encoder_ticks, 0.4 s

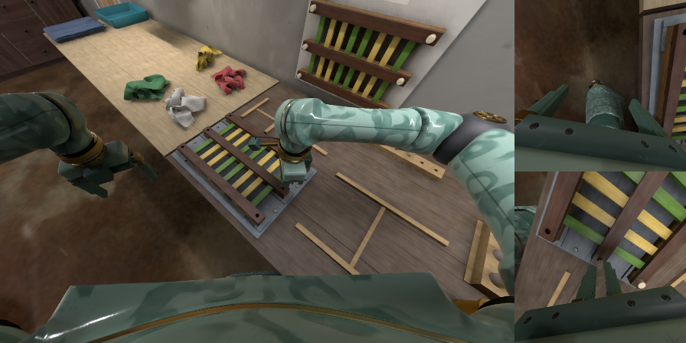R joints 82 30 -85 119 114 -116 37, 391 -88 100, 1 -1 -100, 100 0 1, 16. L joints 67 74 -62 129 118 -114 113, 376 323 128, 0 0 -100, 39 -92 0, 110. Torso joints 296. Base. Camera 152 -2 518, 54 -2 -84, -3 -100 0
2980,2392,1086,3404,3342,727,2464,16,2805,2888,1343,3513,3395,756,3334,110,296,0,0,2048

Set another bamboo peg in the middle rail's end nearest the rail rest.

2960,2389,1079,3396,3314,734,2456,0,2805,2887,1343,3513,3395,756,3334,110,296,0,0,2048
